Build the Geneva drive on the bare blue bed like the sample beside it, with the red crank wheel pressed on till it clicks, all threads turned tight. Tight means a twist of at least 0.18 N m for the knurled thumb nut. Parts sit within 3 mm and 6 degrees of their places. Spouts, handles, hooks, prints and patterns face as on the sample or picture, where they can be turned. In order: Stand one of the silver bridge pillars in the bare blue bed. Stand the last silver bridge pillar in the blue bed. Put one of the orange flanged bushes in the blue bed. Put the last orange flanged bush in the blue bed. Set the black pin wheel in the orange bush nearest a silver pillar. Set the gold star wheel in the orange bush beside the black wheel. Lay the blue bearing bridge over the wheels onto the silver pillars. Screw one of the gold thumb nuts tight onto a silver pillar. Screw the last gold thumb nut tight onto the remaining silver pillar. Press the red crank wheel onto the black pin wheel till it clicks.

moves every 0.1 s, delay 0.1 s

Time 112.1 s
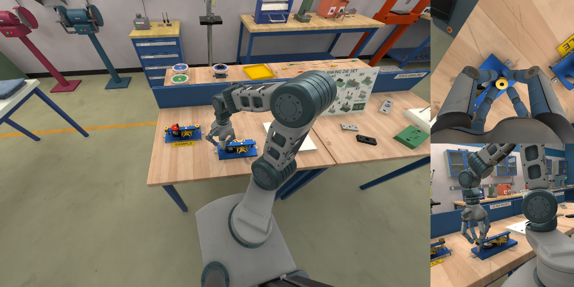C554 R509652363500600500481500598035t500473658i527500658m500527658r473500657e546549315

R500500500500445500500
R500500500500445500500
R500500500500446500500
R500500500500446500500
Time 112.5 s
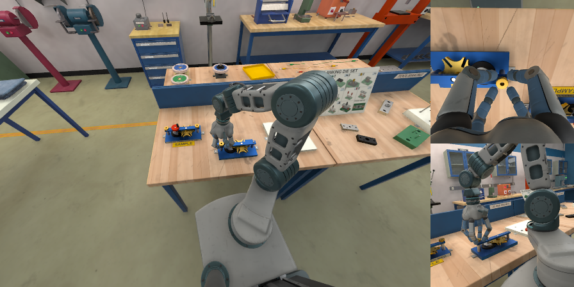C554 R509652363500600500415500553035t500473658i527500658m500527658r473500657e547549315

R500500500500446500500
R500499500500446500500
R500499500500446500500
R500500499500445500500
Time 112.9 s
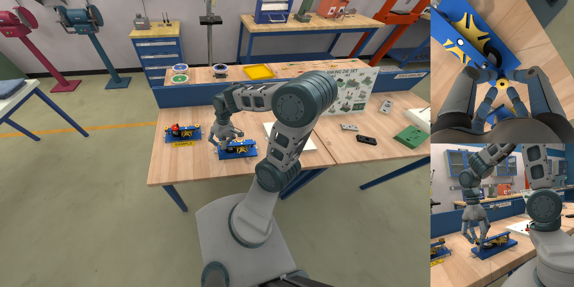C554 R509652363500600500403499476035t500473658i527500658m500527658r473500657e547549315

R500500499501445500500
R500500500501446500500
R500500500500446500500
R500500500500446500500
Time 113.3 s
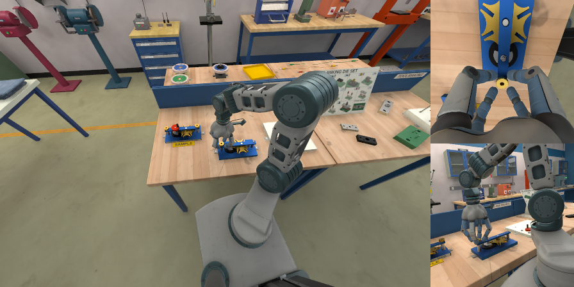C554 R509652363500600500450500413035t500473658i527500658m500527658r473500657e548549315

R500500500500447500500
R500500500500456500500
R500500500500467500500
R500500500500482500500
